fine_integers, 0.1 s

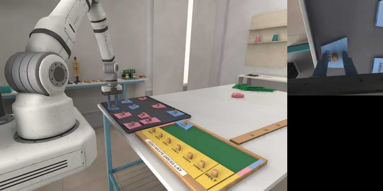R 399 329 24, 0 1 -100, 99 -10 0, 30. Base. Camera 54 -505 318, 54 80 -25, 83 -56 0
39871,32941,2391,-23256,-21022,-176,3033,0,0,0

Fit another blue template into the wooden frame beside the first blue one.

39888,32949,2369,-23247,-21032,-186,33,-20,0,0
